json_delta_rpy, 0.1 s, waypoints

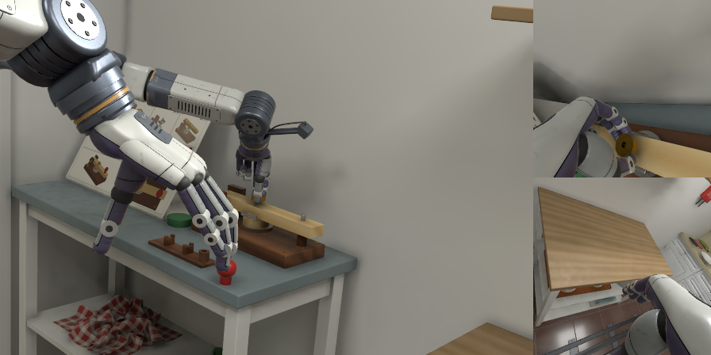R 489 -282 1161, 0 0 -100, 100 0 0, 96, tips 15 -12 123, 21 106 124, 4 106 125, -13 107 122, -28 104 102. L 598 574 983, 0 0 -100, -7 -100 0, 23, tips 15 -27 124, 24 -65 125, 6 -65 125, -10 -40 63, -21 -39 57. Base. Camera 562 -963 1409, 3 97 -24, 100 -1 8

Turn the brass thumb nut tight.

{"right": {"position": {"x": -0.4, "y": 0.5, "z": 0.4}, "rotation": {"roll": -0.1, "pitch": 0.0, "yaw": 0.0}}, "left": {"position": {"x": -0.5, "y": 0.9, "z": 0.5}, "rotation": {"roll": -0.1, "pitch": -0.3, "yaw": -42.0}, "grip": 0.09, "thumb": {"thumb_x": 0.9, "thumb_y": -18.2, "thumb_z": -5.7}, "index": {"index_x": -1.2, "index_y": 8.4, "index_z": -2.5}, "middle": {"middle_x": -0.1, "middle_y": 6.8, "middle_z": -2.5}, "ring": {"ring_x": 0.0, "ring_y": 0.0, "ring_z": -3.0}, "little": {"little_x": 0.6, "little_y": -1.0, "little_z": -2.0}}}
